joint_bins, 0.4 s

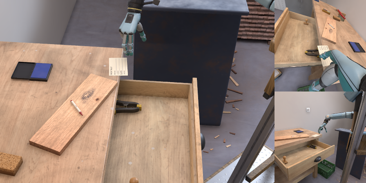R joints -1 75 76 79 -44 60 -35, 679 407 213, -18 -16 -97, -26 96 -11, 96, tips 16 -8 124, 24 102 125, 6 105 125, -10 40 67, -22 39 60. Torso joints 636. Camera -510 1482 1249, 58 -53 -63, -66 -75 3

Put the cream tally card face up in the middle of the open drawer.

118 121 127 136 112 134 97 172 128 139 128 128 117 128 128 117 128 128 128 128 128 128 128 128
